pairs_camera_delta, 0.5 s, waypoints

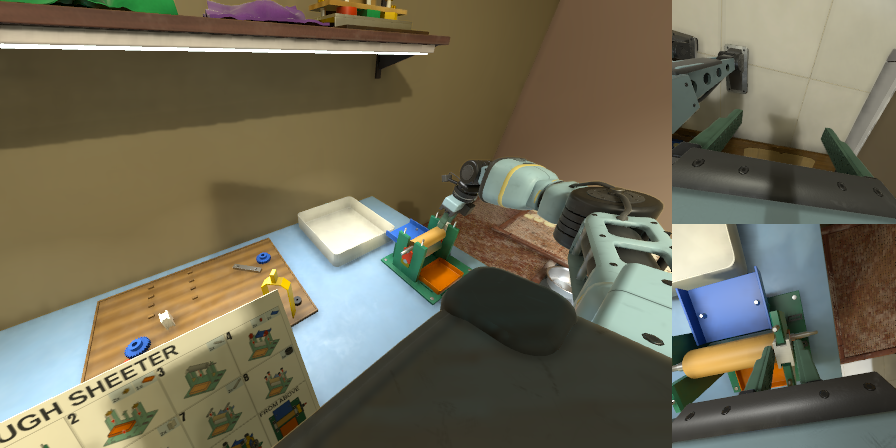R 382 -3 787, -11 69 72, 83 -33 45, 28. L -256 997 375, 1 81 59, -83 33 -44, 110. Base. Camera 1443, 0 -81 -59

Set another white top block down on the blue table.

R: position x=-2 y=-15 z=-12 rotation rx=-0.5 ry=+0.4 rz=+0.3 | L: position x=+0 y=+0 z=+0 | base forward=+0 left=+0 turn_left=+0.0
